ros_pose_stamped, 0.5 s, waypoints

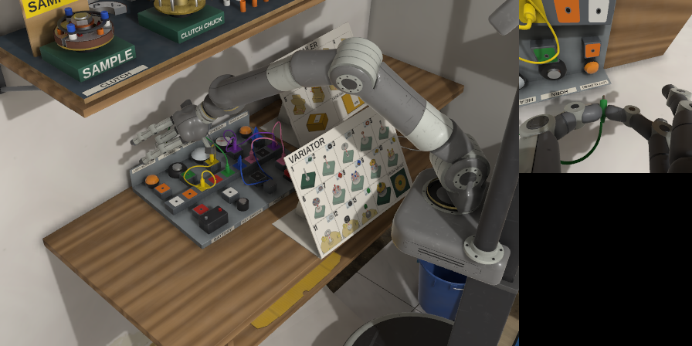R 835 174 1043, 67 20 -72, 17 90 41, 4, tips 0 -17 159, 30 94 176, 0 10 161, -30 95 176. Base. Camera -122 1311 2116, 39 -68 -63, -87 -49 -1
pose: {position: {x: 0.8349, y: 0.1738, z: 1.0426}, orientation: {x: 0.155, y: 0.914, z: 0.166, w: 0.337}}
gripper: {position: 0.0035}
thumb: {thumb_x: 0.0000, thumb_y: -0.0172, thumb_z: 0.1590}
index: {index_x: 0.0303, index_y: 0.0941, index_z: 0.1764}
middle: {middle_x: 0.0000, middle_y: 0.0097, middle_z: 0.1607}
ring: {ring_x: -0.0303, ring_y: 0.0948, ring_z: 0.1758}
base: {forward: 0.0000, left: 0.0000, turn_left: 0.000}

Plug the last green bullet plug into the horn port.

pose: {position: {x: 0.8130, y: 0.1136, z: 0.9735}, orientation: {x: 0.107, y: 0.951, z: -0.003, w: 0.289}}
gripper: {position: 0.0000}
thumb: {thumb_x: 0.0000, thumb_y: 0.0022, thumb_z: 0.1453}
index: {index_x: 0.0303, index_y: 0.0950, index_z: 0.1764}
middle: {middle_x: 0.0000, middle_y: -0.0193, middle_z: 0.1388}
ring: {ring_x: -0.0303, ring_y: 0.0955, ring_z: 0.1757}
